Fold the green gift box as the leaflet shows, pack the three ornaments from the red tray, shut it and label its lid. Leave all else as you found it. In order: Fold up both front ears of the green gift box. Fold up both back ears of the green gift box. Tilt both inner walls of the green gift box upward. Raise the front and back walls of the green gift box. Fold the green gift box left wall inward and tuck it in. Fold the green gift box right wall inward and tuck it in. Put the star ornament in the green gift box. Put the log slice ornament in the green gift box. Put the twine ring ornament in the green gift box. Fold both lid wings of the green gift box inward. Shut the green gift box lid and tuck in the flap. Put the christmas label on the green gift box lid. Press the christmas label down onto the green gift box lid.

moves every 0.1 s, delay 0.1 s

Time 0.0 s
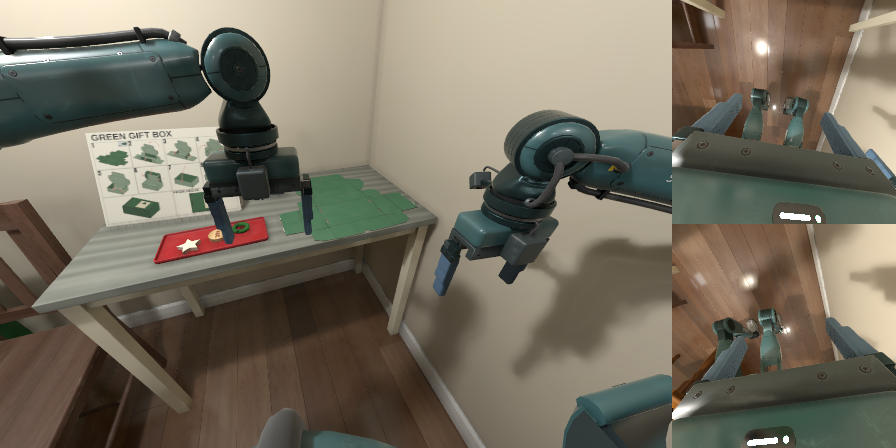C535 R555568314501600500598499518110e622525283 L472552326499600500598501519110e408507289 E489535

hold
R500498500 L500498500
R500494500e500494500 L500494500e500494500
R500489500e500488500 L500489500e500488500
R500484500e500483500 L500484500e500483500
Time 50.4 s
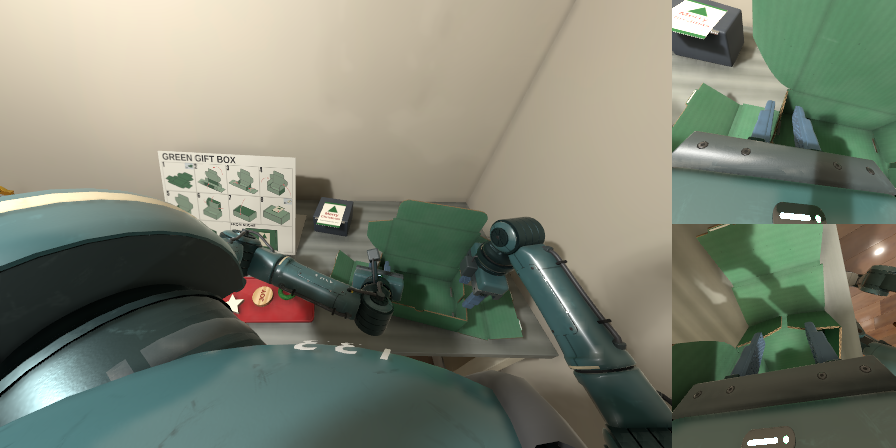C545 R581627322501600501473501404057e589586248 L529626344523550583596500473026e448591327 E536545

L490488488483502502500
L486490493483503499500
L482492499483504497500e468480509
L480493503483504495500e461474508
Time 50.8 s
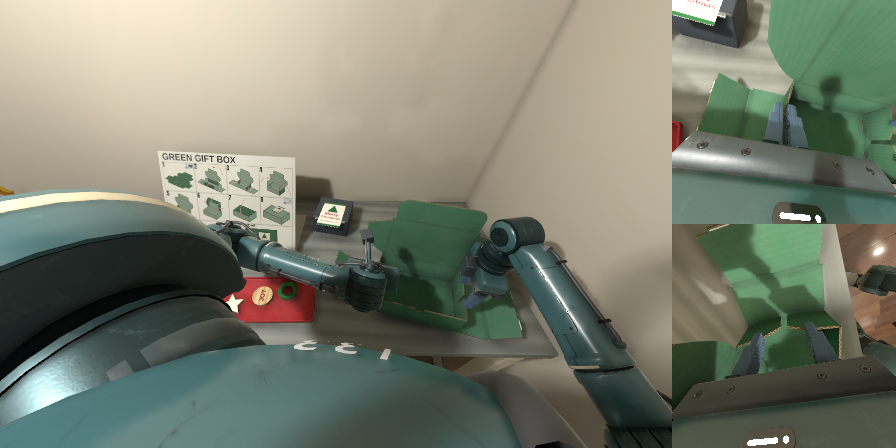C545 R581627322501600501473501404057e589586249 L524621340525570567595494470001e442587329 E536545

L478494505483504494500e456469506
L477495504483505494500
L477495504483505495500
L478497505482505495500
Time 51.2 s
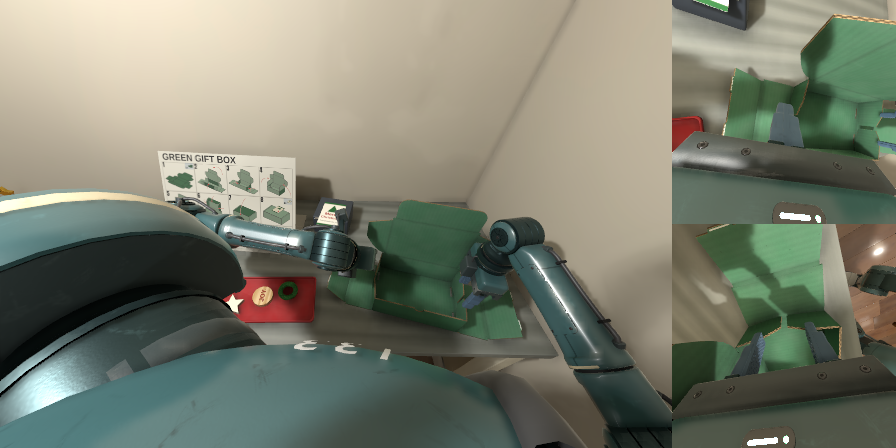C545 R581628322501600501473501404057e589586249 L513618342536583542592477467000e419571331 E536545

L478500507482505494500
L477503509482505494500
L476508511482505495500
L475512515482505495500
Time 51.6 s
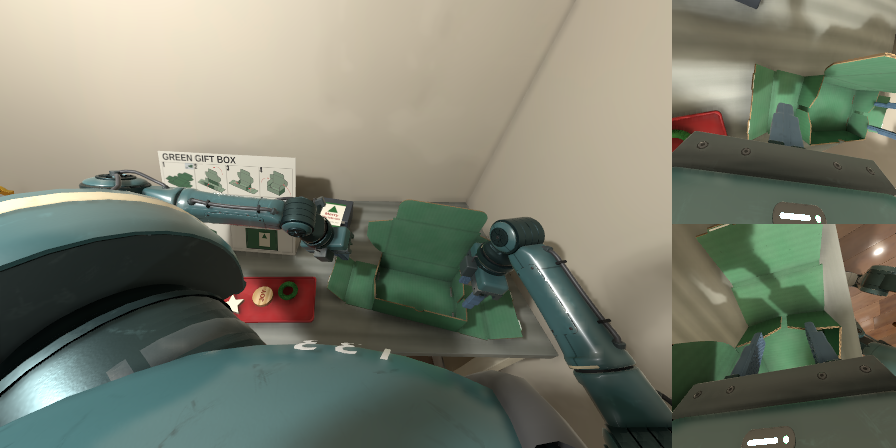C545 R581628322501600501473501404057e589586249 L504619345544588519587463469000e408558329 E536545

L476516516482505495500
L477517516483504495500
L480514514485504496500
L484510511488503497500
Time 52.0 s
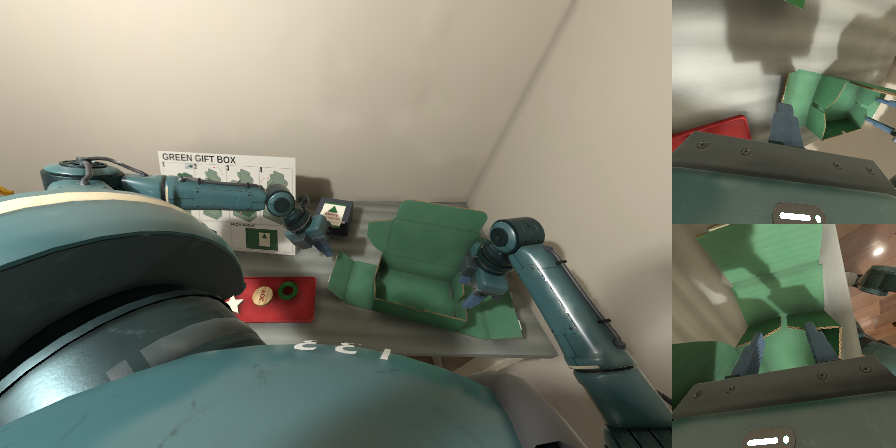C545 R581628322501600501473501404057e589586249 L493626352550586494583450475000e402551327 E536545

L492506505493502498500
hold
hold
hold
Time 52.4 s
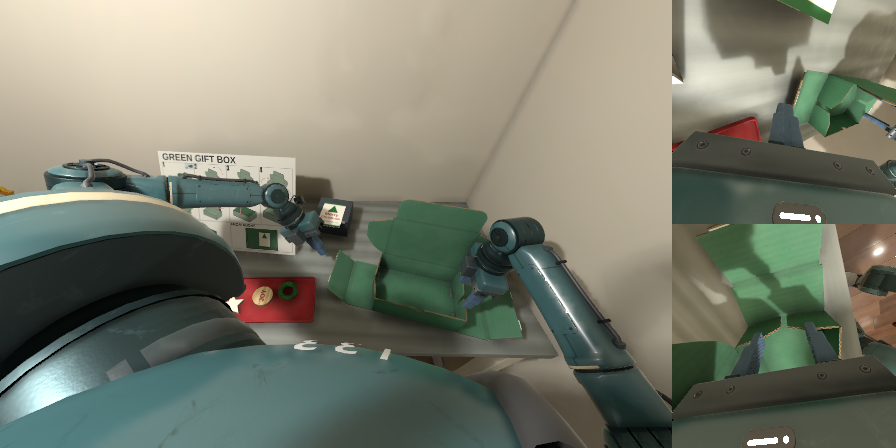C545 R581628322501600501473501404057e589586249 L490628354552584485581446477000e403552327 E536545

hold
hold
L504514499500500499500
L507528498499500497500
L510534496498500495500
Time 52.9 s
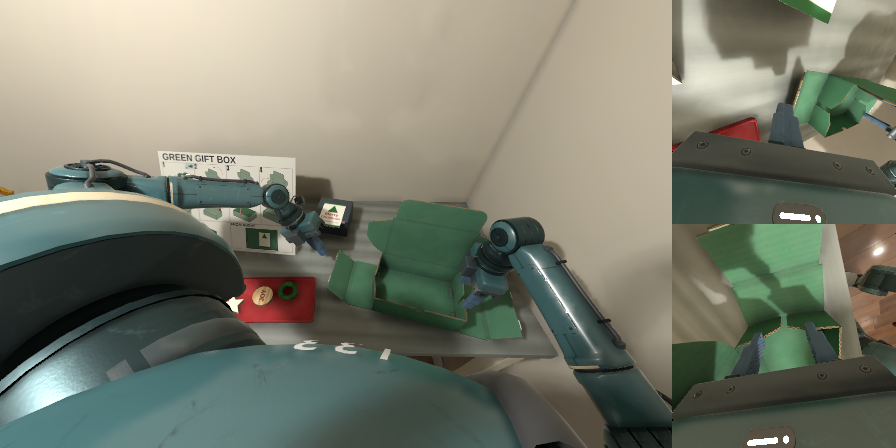C545 R581628322501600501473501404057e589586249 L491632354553583485580445477000e404556327 E536545

L514530495499500493500
L522518494498500492500
L527506493498500492500
L526498493499500495500
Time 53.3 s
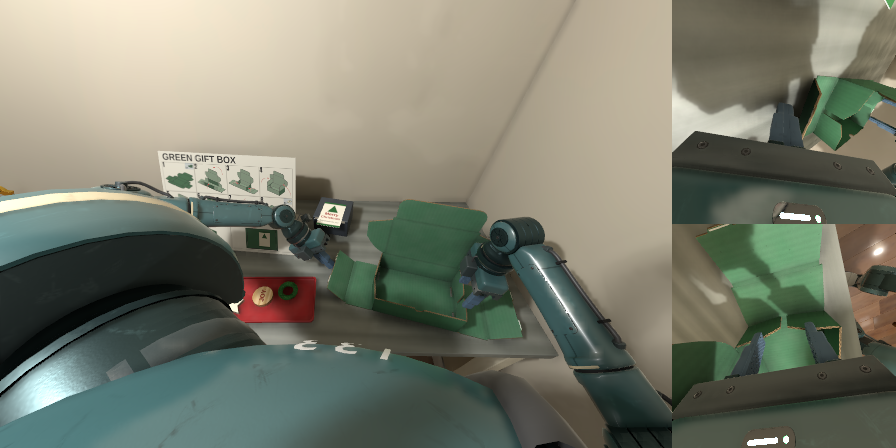C545 R581628322501600501473501404057e589586248 L499642351562577482574436479000e409565327 E536545

L523493493500499498500
L518486495503498500500
L513482496507498502500
L513479496510497505500
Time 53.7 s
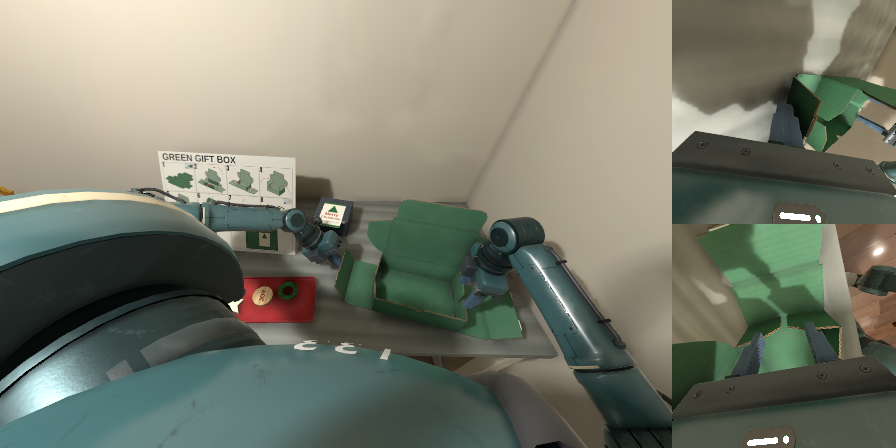C545 R581628322501600501473501404057e589586248 L507639349564575484572434479000e411566328 E536545

L514479495512496507510
L514481495514496508509
L513484496516495510529
L511486497516495511500
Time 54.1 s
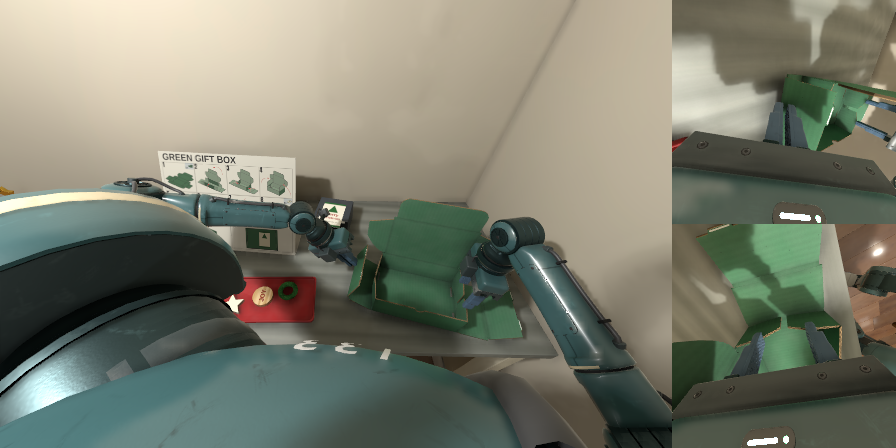C545 R581627322501600501474501404057e589586249 L512631347557582501579446472008e411563330 E536545

L510488498515495511537
L510490498515495511500e523514508
L511490498515494512500
L512490497515494512500
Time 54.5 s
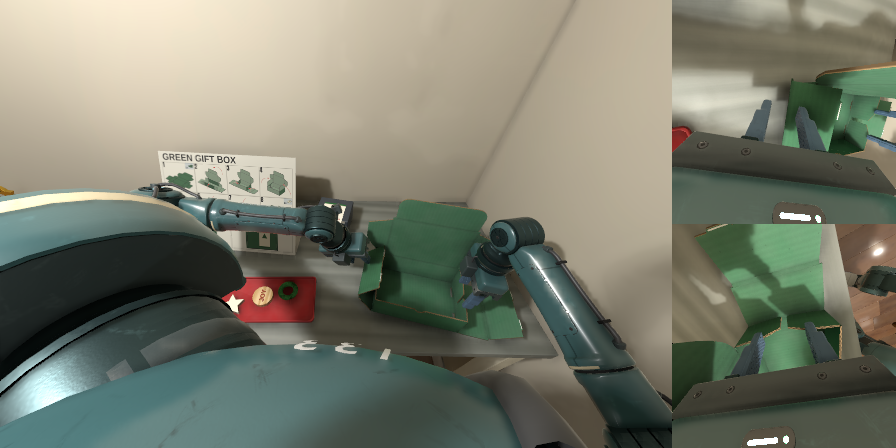C545 R581627322501600501474501404057e589586248 L516625346543587525588466468040e419568333 E536545

L513491497515495512515
L514492496514495513500
L516494495513495513500
L517501494509497509500
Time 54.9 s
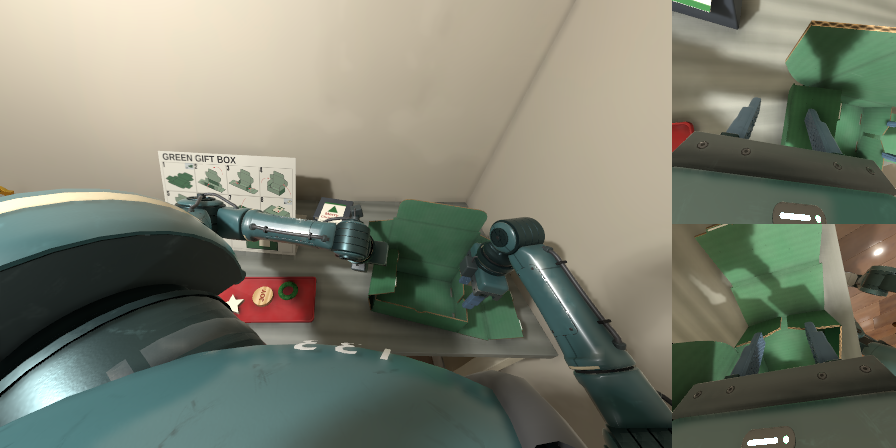C545 R581627322501600501474501404057e589586248 L522621345525585547595489470064e435576336 E536545

L518509495505498505500
L514517496
L510522498500500501482
L504526499e502506496
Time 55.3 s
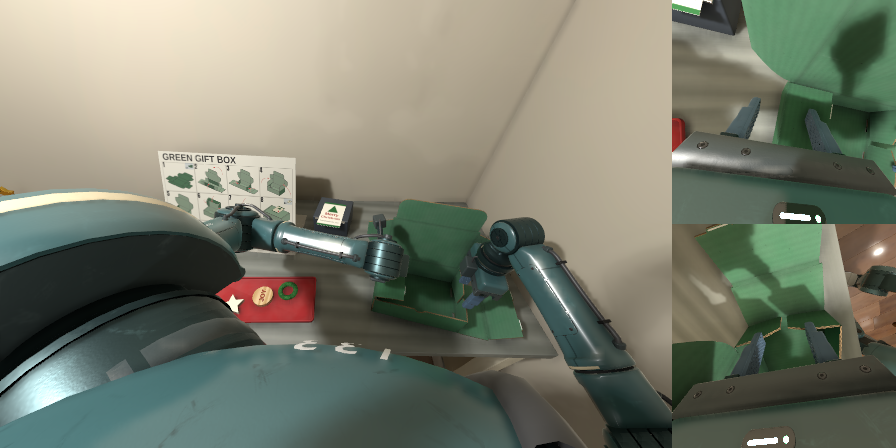C545 R581628322501600501474501404057e589586248 L529624343515582556596500473064e449582335 E536545

L501526500500500500460e499504497
L498521501500500500460
L493523503499500503460
L492520503499500504465
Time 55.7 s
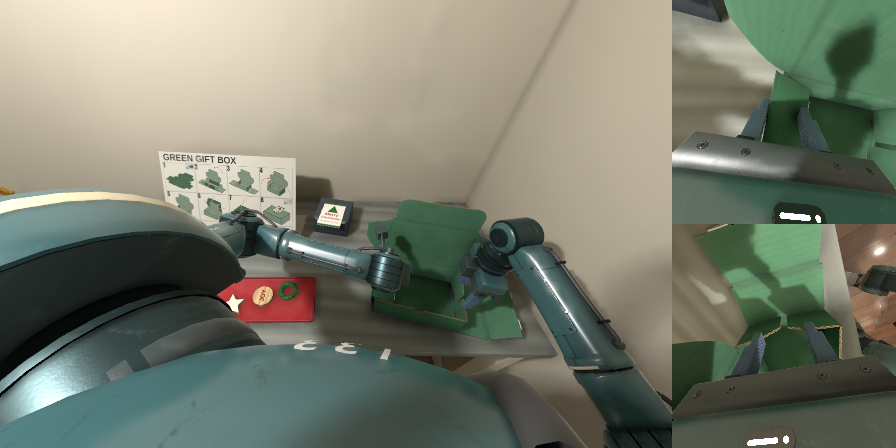C545 R581628323501600501473501404056e589586249 L531631342518581556596497473035e450584334 E536545

hold
L497504502
R500507498
hold
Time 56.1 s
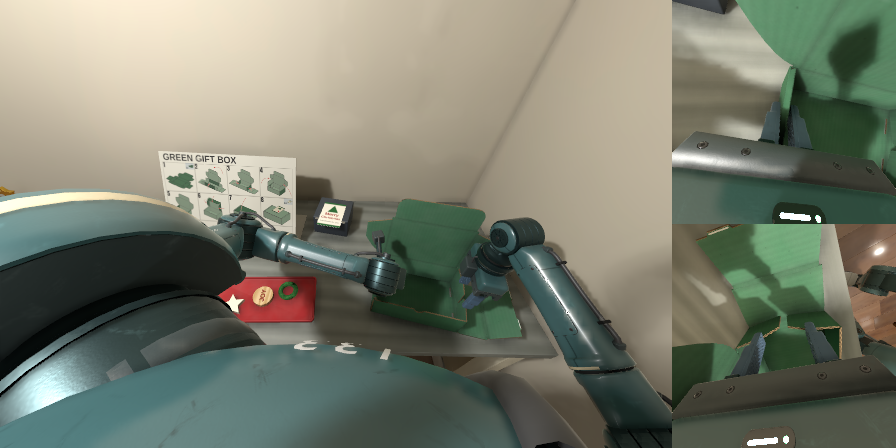C545 R581628322501600501473501404057e589586249 L529635343516581556596500473011e449585333 E536545

hold
hold
hold
hold
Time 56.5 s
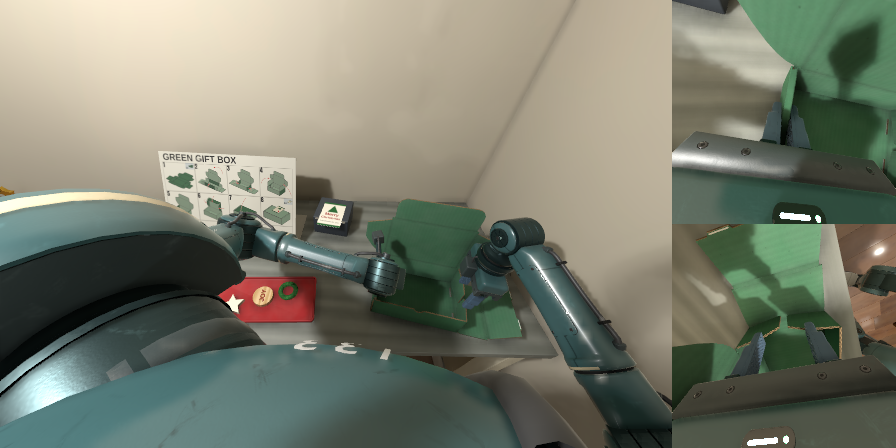C545 R581628322501600501473501404057e589586248 L529635343515581556596501473009e449585333 E536545

hold
hold
hold
hold
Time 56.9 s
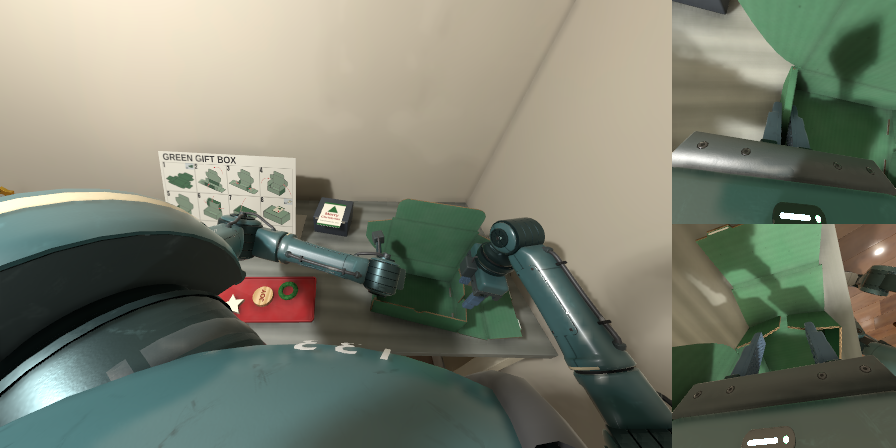C545 R581628322501600501473501404057e589586248 L529635343515581556596501473008e449585333 E536545

L502508501499501499507
L502513501
L502518500498501499507
L502521500498500500500
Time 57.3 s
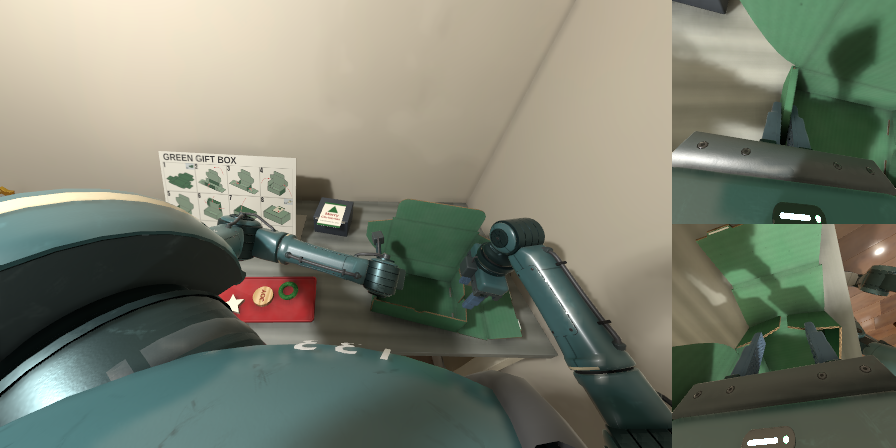C545 R581628322501600501473501404057e589586249 L529637343515581557596500473010e449585332 E536545

L502519500
L502517499
L502516499
L502519499
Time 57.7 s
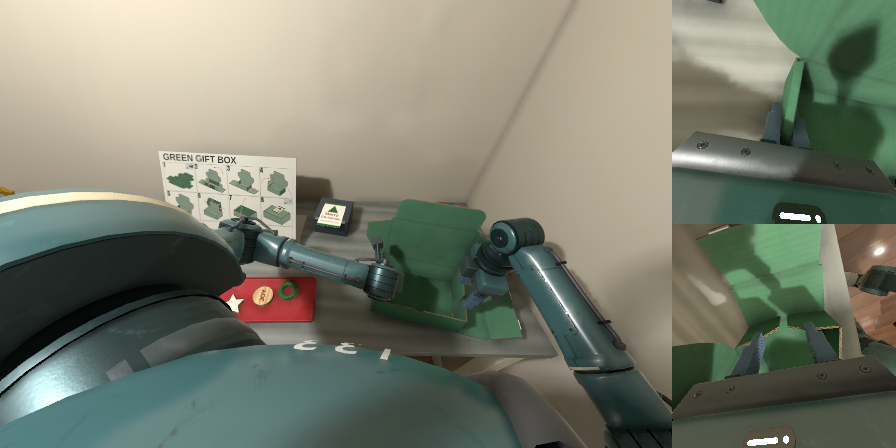C545 R581628322501600501473501404057e589586249 L529640343515581557597501474010e449586331 E536545

L502521500
L502521500
L502521500
hold
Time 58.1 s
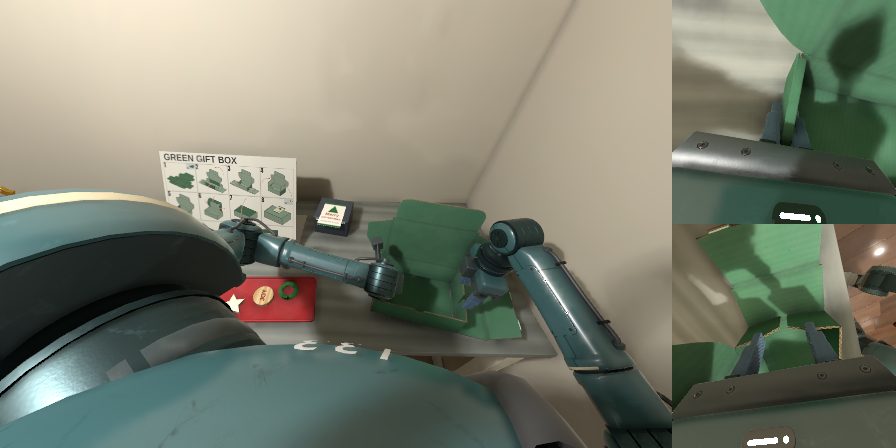C545 R581628323501600501473501404057e589586249 L529642343514583554596501474010e450587332 E536545

hold
R500494500505500499500 L501511501501501499500
R500482500511499498460 L500502501501500500500
R501478499513496498460 L500500501
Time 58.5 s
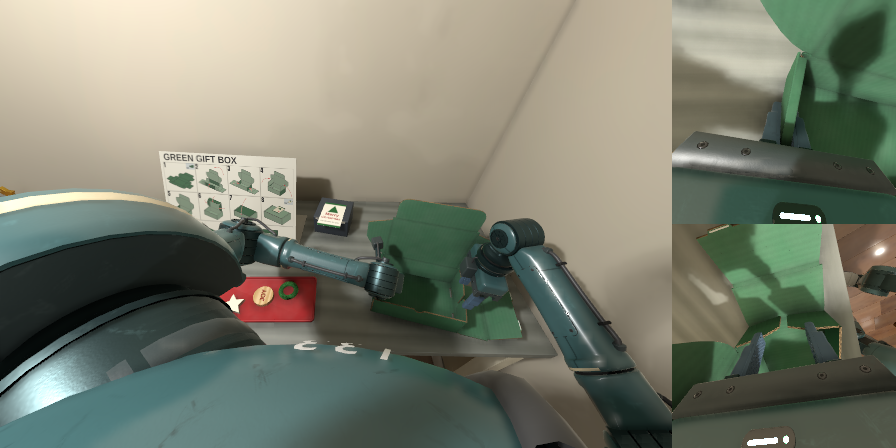C545 R581627322501600503474504404057e590587247 L529642343514584553596501473010e449587331 E536545

R501482498510493498460 L501500501502499499500
R500490498506488499460
R499495499503483500466 L499501501
R499498498502482501500 L490501502e491495502
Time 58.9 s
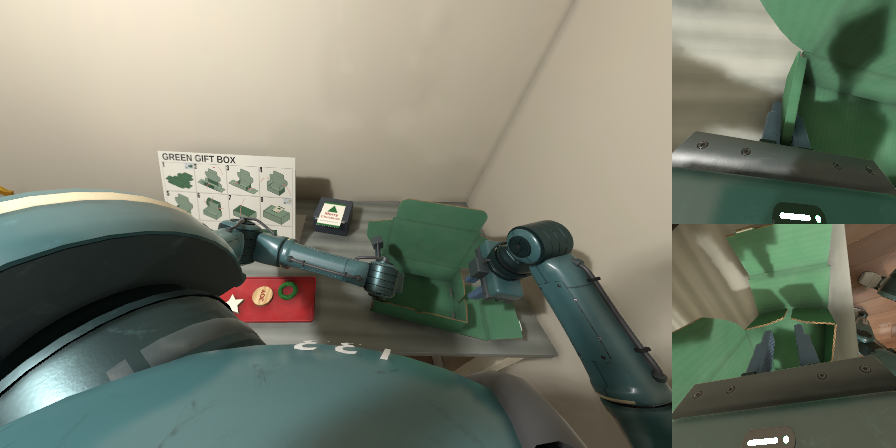C545 R581619321503598519485519403025e593588241 L529641342514583553596501473009e449587331 E536545

R499498498502482501500 L480501503501500500500
R499498498502482501500 L474502503501502500500
R499498498502481501500 L473502502
R500499497503482500500 L473501503
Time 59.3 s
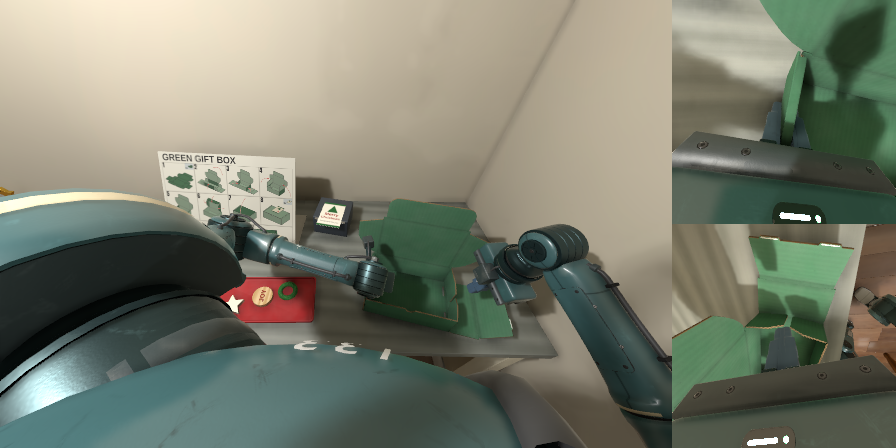C545 R580618320495597522515522404000e597587238 L520641343514584553596501473009e439583332 E536545

R500499497503482500500e509495494 L474501503502501500500
R499499497502482501500 L474502503
R500499498502482501500 L474502503501501500500
R502501498502482501500 L477503503502501499500
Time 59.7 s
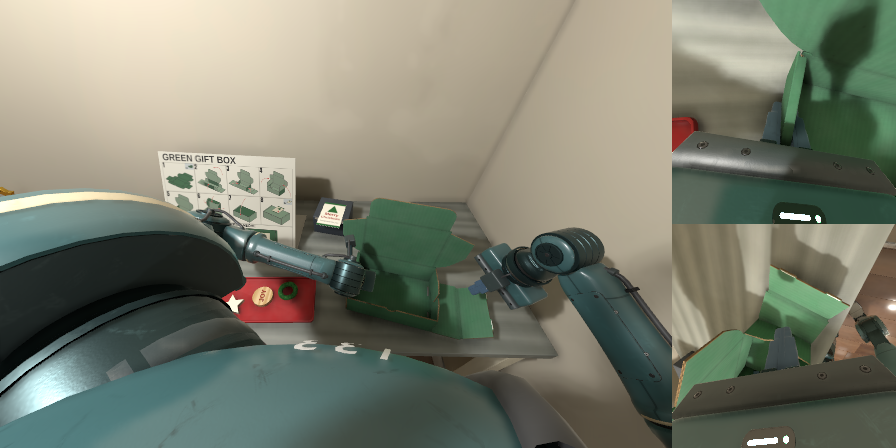C545 R580617319489597523537526411000e600585236 L511641343515584553596501472009e432580331 E536545

R506503497502482501500 L482504502503502498500
R510506498501481501500 L488505502503501499500
R512508499501482501500
R513510499501482501500
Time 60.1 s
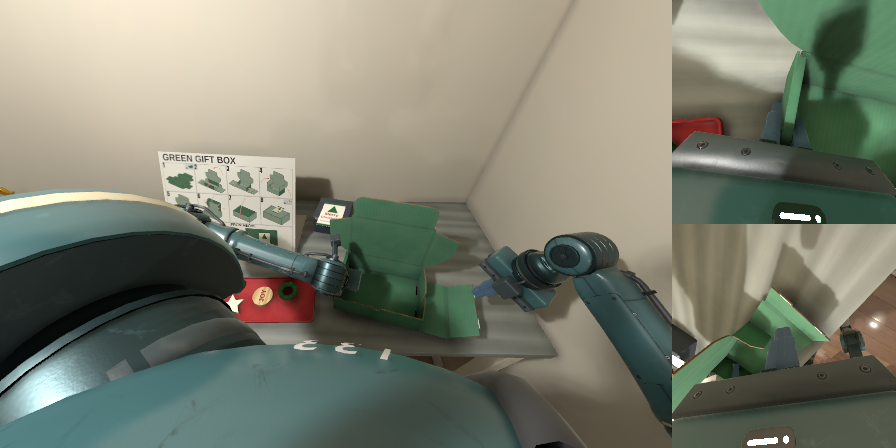C545 R582618318482596521560528425000e602584234 L504641344517583553596499471009e424577331 E536545

R513510499501482501500
R514509499501481501500
R514509499501481501500
R514509499502482501500
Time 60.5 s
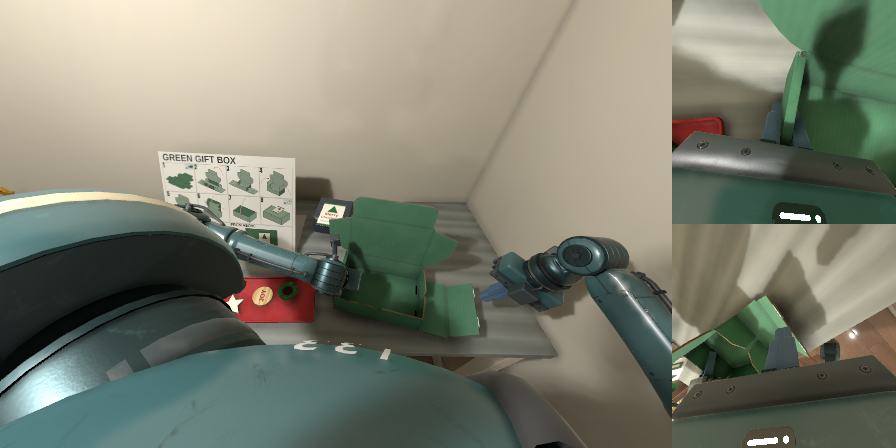C545 R589623317474595516579530447000e604581235 L504641344516584552596499471009e424577331 E536545

R513509499502482501500
R512508500501484500500
R509506500500488500500
R504503500500494500500
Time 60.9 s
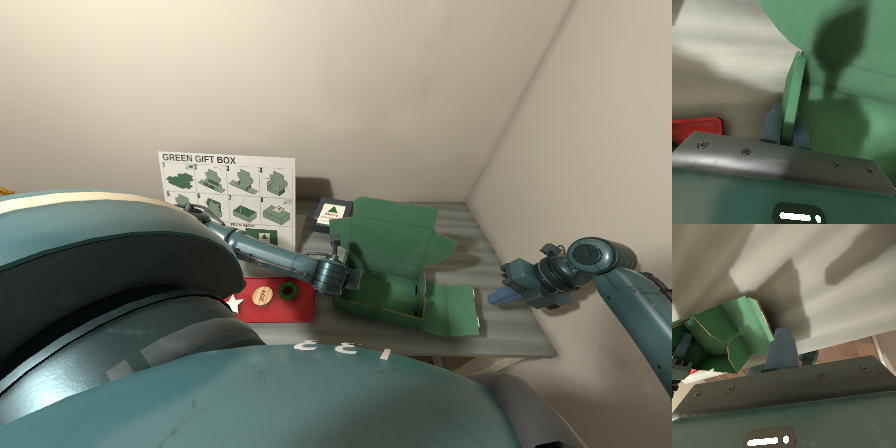C545 R594626317470595511589532467000e604580236 L504641344516584552596499471009e424577331 E536545

R501501500500498500500
hold
hold
R498514504501499501500
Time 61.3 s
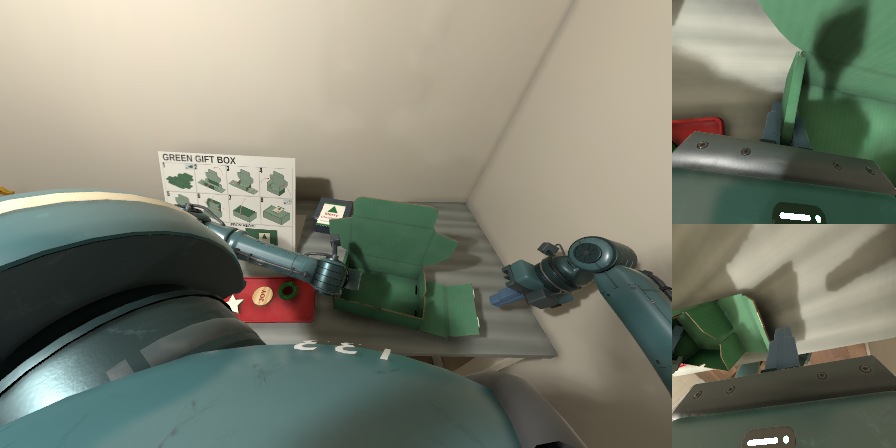C545 R595627316469595509591532472000e604579237 L504641344516584553596499471009e424577331 E536545

R495527507501498503500
R490531509501498506500
R485526509502498508500
R478516509503499511500
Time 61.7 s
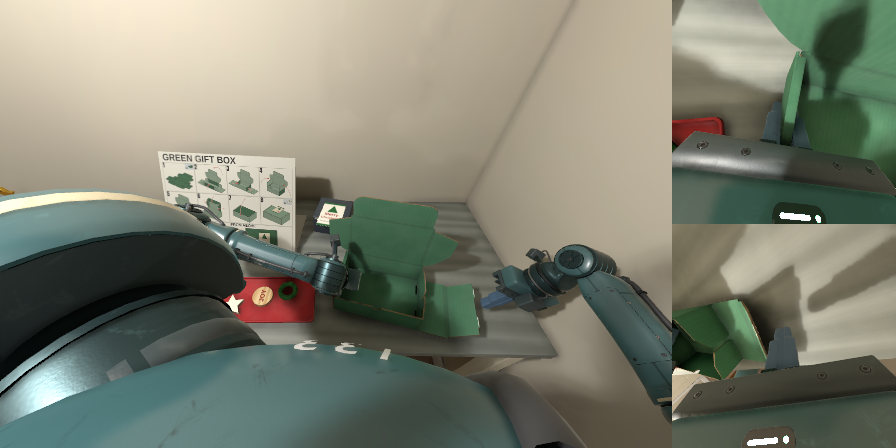C545 R593636319464593510589537475000e601581239 L504641344516584552596499471009e424577331 E536545

R473505509504500514500
R473497508505500513500
R478491506505501510500
R483485505506502506500
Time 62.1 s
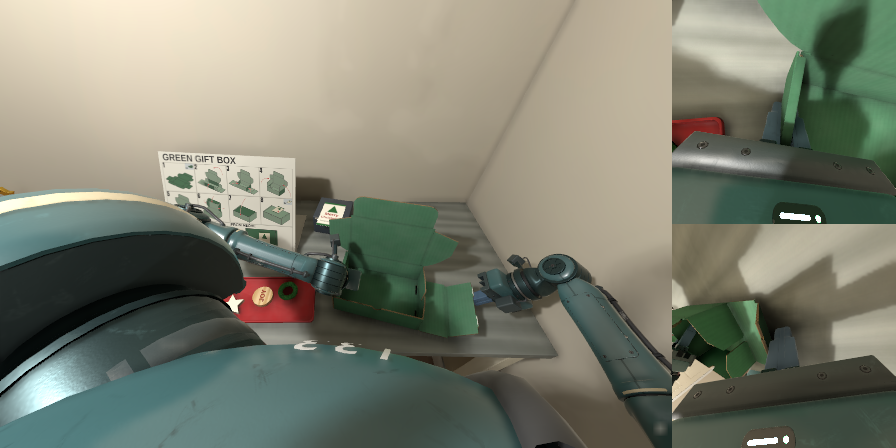C545 R583639322448584514582554478000e596585241 L504641344516584552596499471009e424577331 E536545

R486480504508502502510e506505485
R487479504509503496509
R486481504510504491500
R486483504510505487500
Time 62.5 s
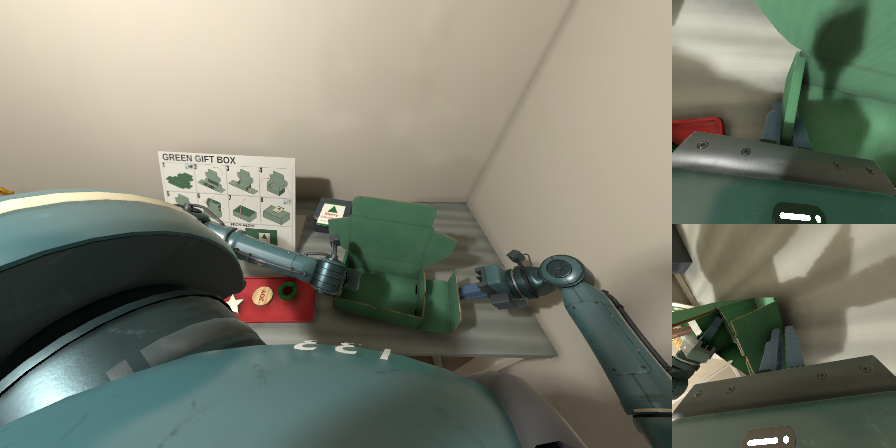C545 R577631324447581525579558482008e597588236 L504641344517584552596499471009e424577331 E536545

R487486503508505485522
R490489503507505484500
R491490504507505483537
R491491503507505483500
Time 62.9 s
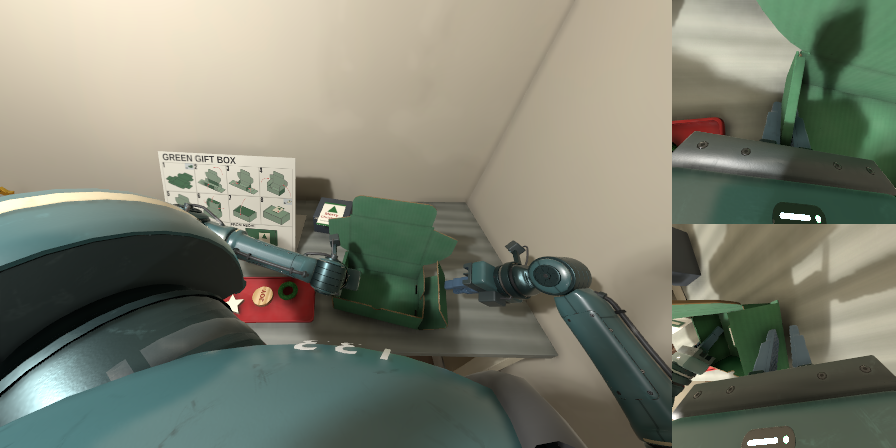C545 R572625326467586539589542483022e599589231 L504641344517583553596499471009e424577331 E536545

R489490503507504483500
R488491503506504483500
R487492504505505483515
R485493504505505483500
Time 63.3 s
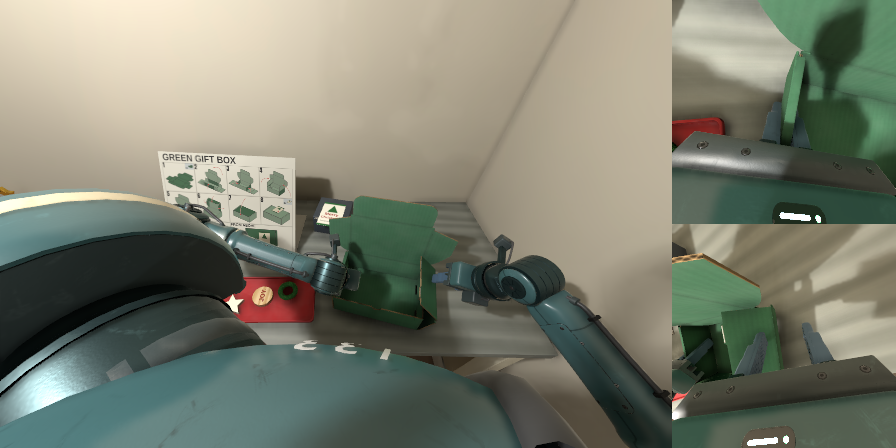C545 R567621327493586550596520480050e598590231 L504641344517583553596499471009e424577331 E536545

R483495504505505484500
R483502504503503490500
R484510505501501496494
R487519504
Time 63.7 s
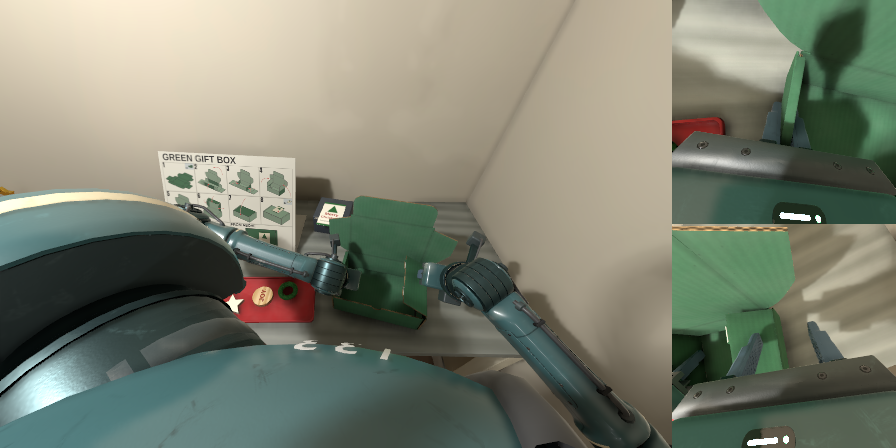C545 R560619328514582555597501474064e592591237 L504641344516584553596499471009e424577331 E536545

R491523502500500500485
R495525501
R500525500500500500460 L499504501
R503522500499500500460
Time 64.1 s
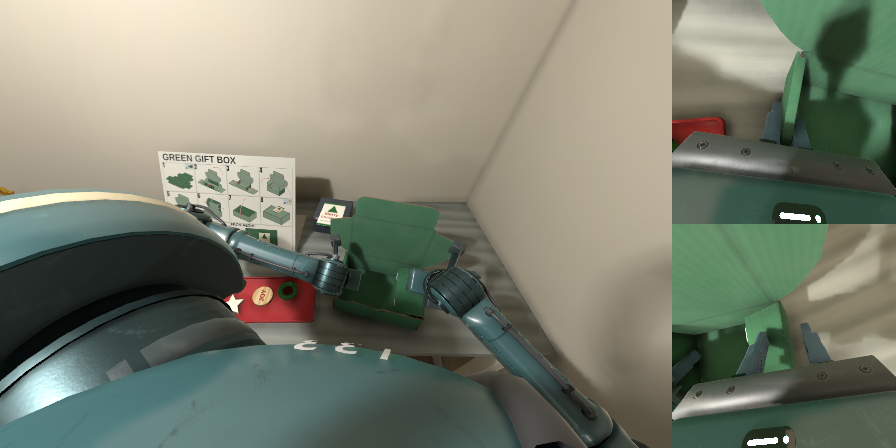C545 R556627330515581556596500474046e588594237 L504641344515584553596501472009e425577331 E536545

R507521498498500499462
R509522498
hold
hold
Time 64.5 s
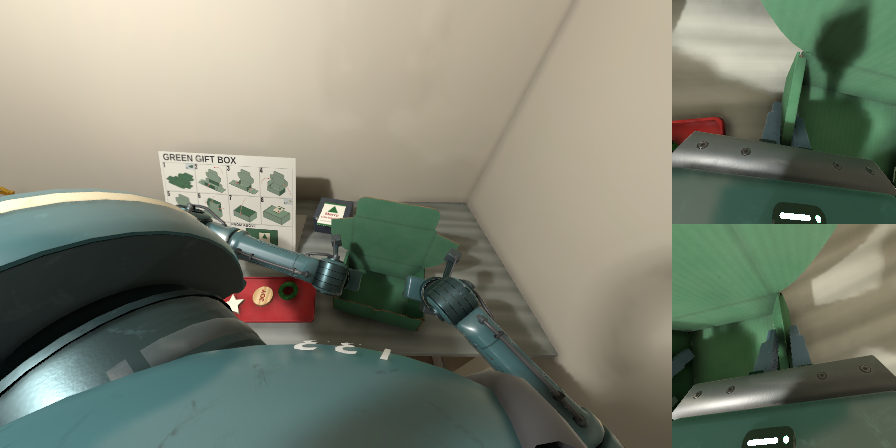C545 R555632330513581557597502475014e588596235 L504641344515584553596501471010e425577331 E536545

R507507500
hold
hold
hold
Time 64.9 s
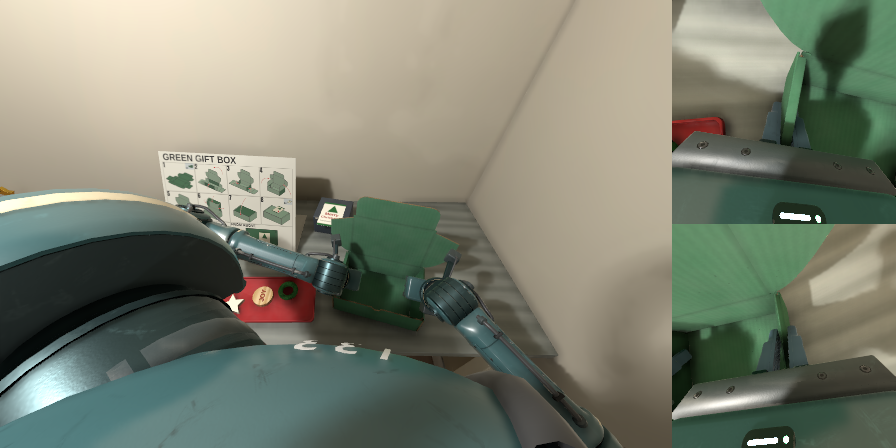C545 R556632329514581557597501475012e588596235 L504641344515584553596501471009e425577331 E536545

hold
hold
hold
hold
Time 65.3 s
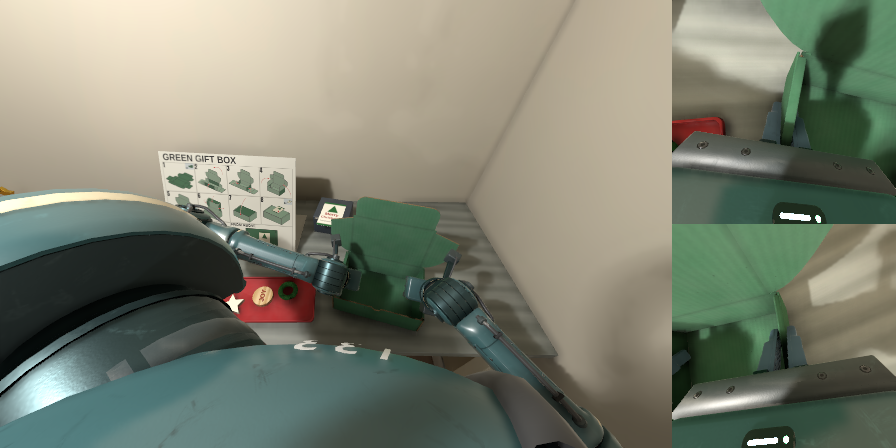C545 R556632329514581557597501474010e587596235 L504641344515584553596501471009e425577331 E536545

hold
R505511501498500499507
R505516501
R505521500
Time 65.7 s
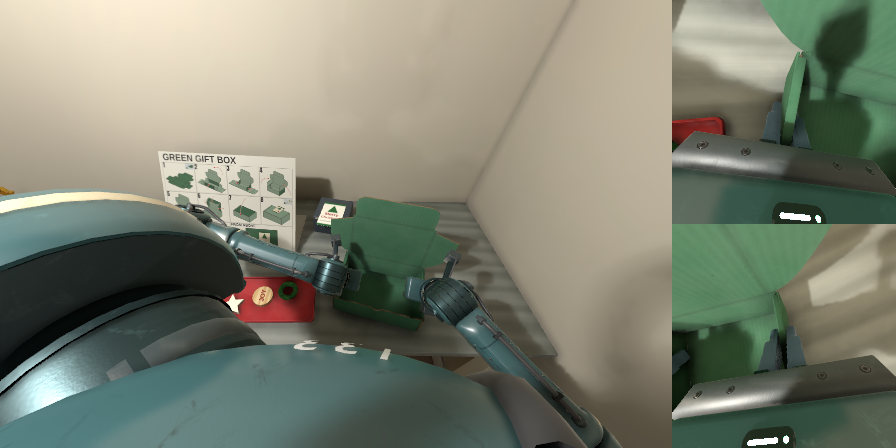C545 R556633330514581557597501474011e587596235 L504642344515584553596501471009e425577331 E536545

R505523499498501499507
R504522499
R504520499
R504519499
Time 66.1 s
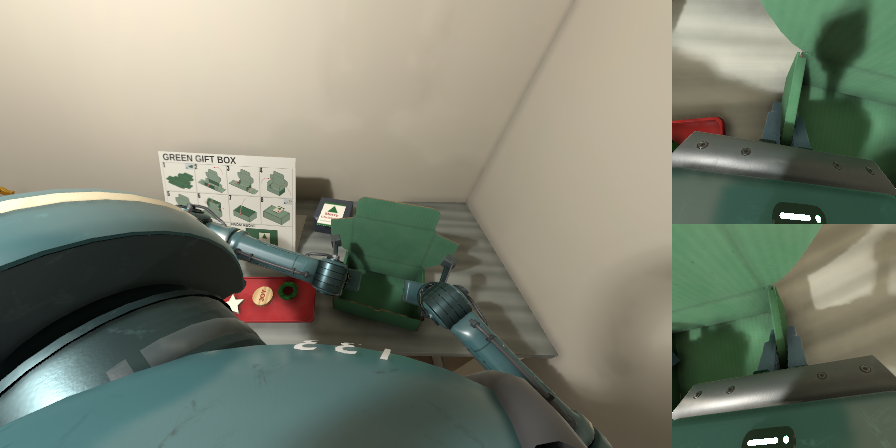C545 R556637330515581557597500474010e586597235 L504641344515583553596501471010e425577331 E536545

R504517499
R504517499e502500498
R504519499
R504518500500499501507
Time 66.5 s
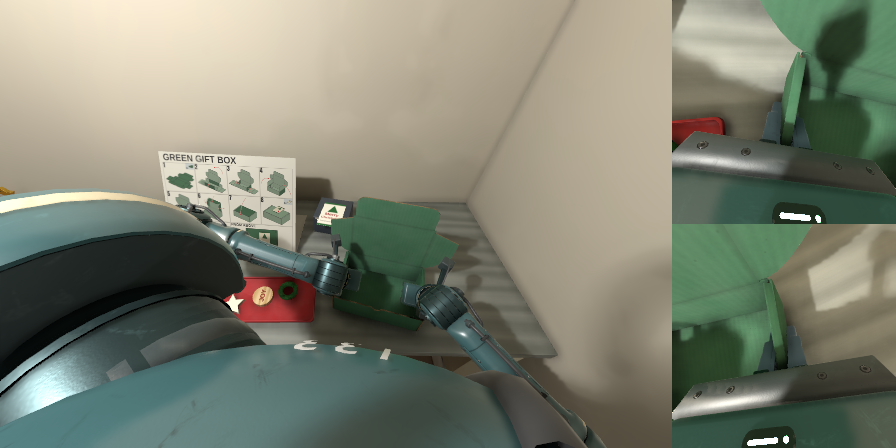C545 R556640330516582556596499473010e586597235 L504641344515583553596501471009e425577331 E536545

hold
R504515500
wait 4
R503512500500499500519 L499501501503500499519
R503509500500500500500 L500498500
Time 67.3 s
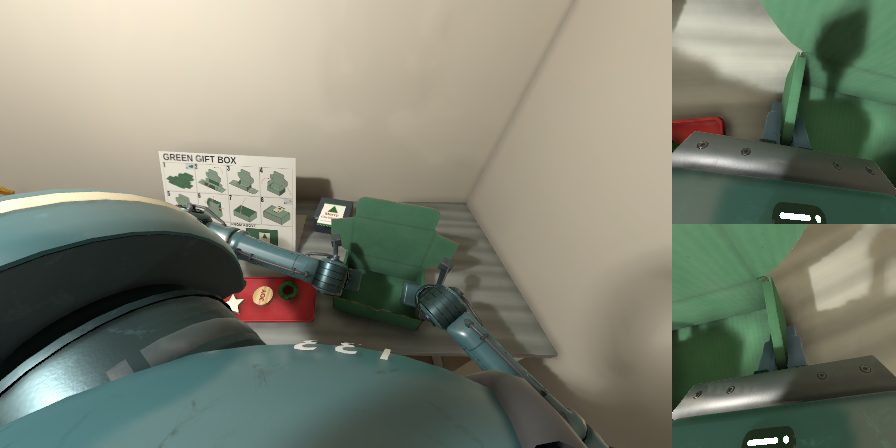C545 R556641330516582555596499473009e586597235 L504641344515583553596501471009e425577331 E536545

R502506500 L500498500503499498500
R501502501502501500500 L500498500
R501499501 L499489497e499494503
R500497501 L498477494
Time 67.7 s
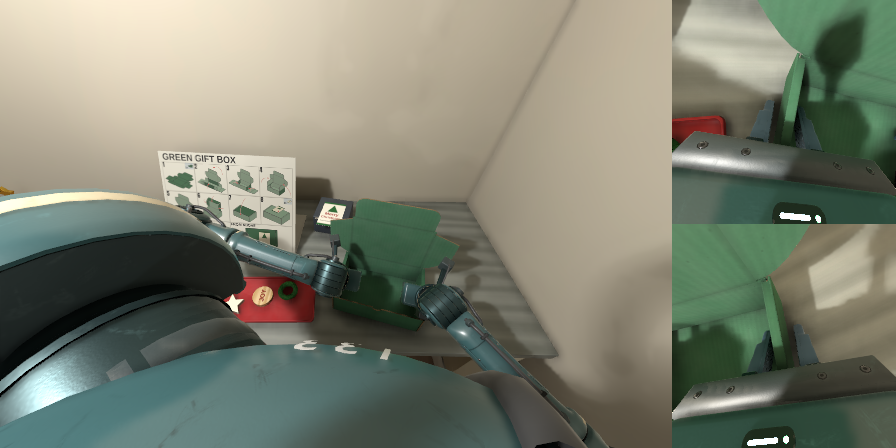C545 R556640329516582554596500472028e585597235 L504640343516582555596500472028e425577330 E536545

L498469492
R500497500 L498466492
R500487497 L498469493
R499476494 L498475495
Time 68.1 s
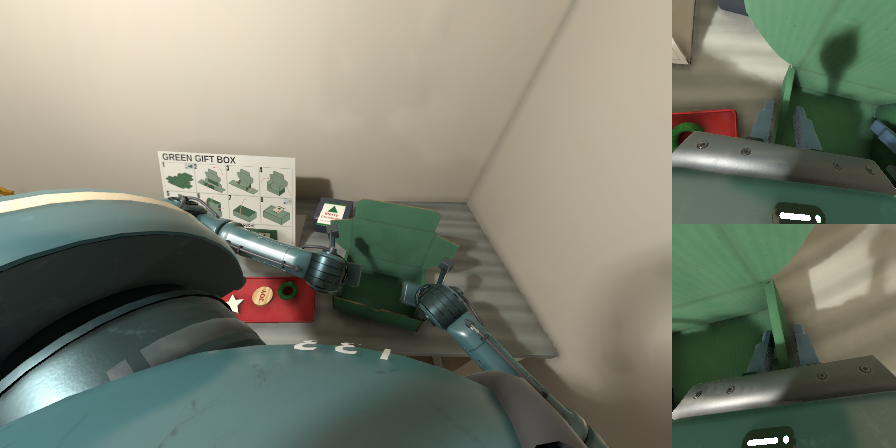C545 R556638329516582555596500472028e586597234 L503625340516582555596500472028e423573332 E536545

R498468492 L499485497
R498465491
R499467492
R499473495e506493507
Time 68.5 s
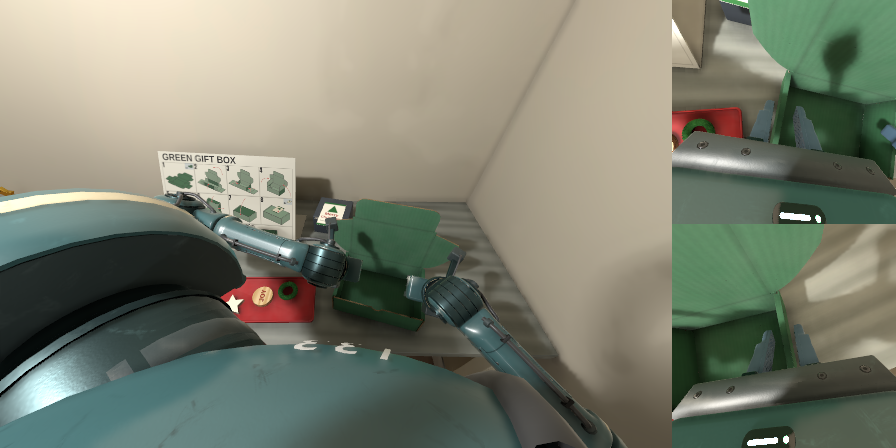C545 R555625325516582556596500472028e588596235 L503621339516582555596500472028e423572333 E536545

R499484497
L500501500500501500500
hold
hold
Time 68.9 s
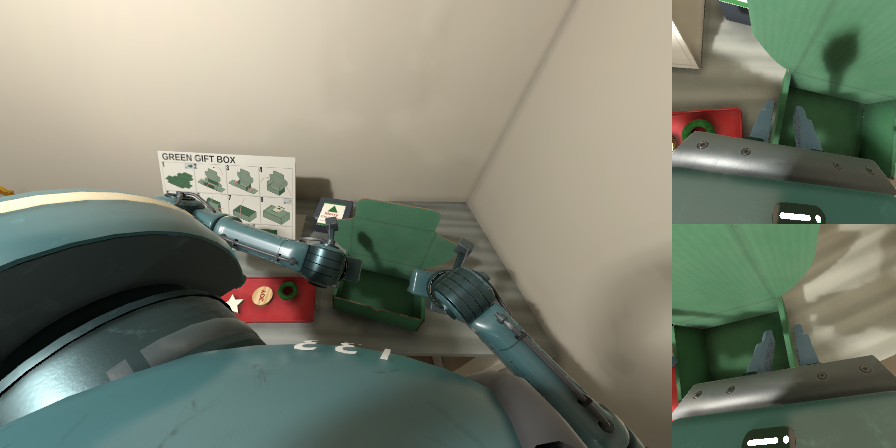C545 R555619324516582555596500472028e590594236 L503621339516582555596500472028e423572333 E536545

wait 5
R501501500 B499500501
R504501500500501500500 B498501503
R508500499 B496502505
R511500499500502500500 B495503508
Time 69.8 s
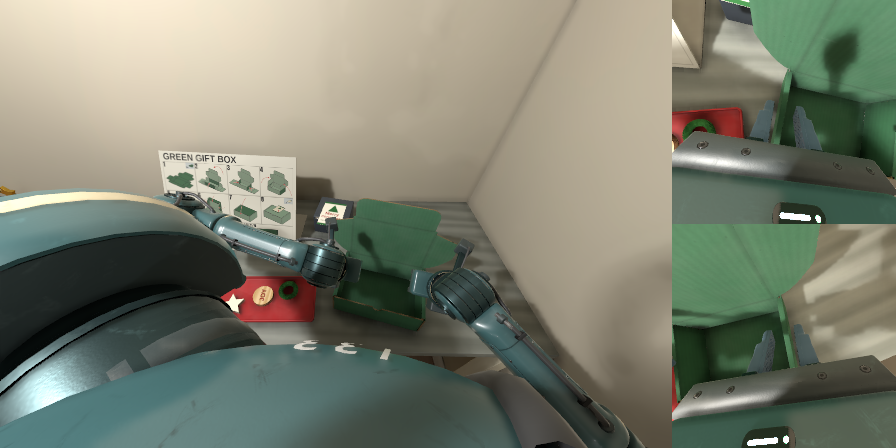C545 R556619324517582555596500471028e590594236 L503621339516582555596500472028e422572333 E536545

R515500499500503500500 B493503512
R519500498500503500500 B491504514
R521500498500503500500 B490505516
R523500497500504500500 B488506518
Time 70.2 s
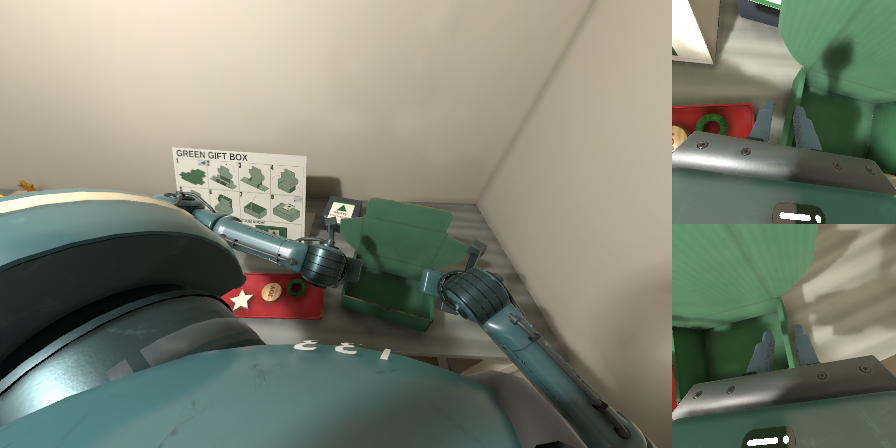C545 R562619324518582555595500468028e592593234 L503621339516582555596500472028e423572333 E536545

R525500497500504500500 B487506520
R527501496500504500500 B487506521
R529500495500505500500 B486506523
R530500495500505500500 B486506523
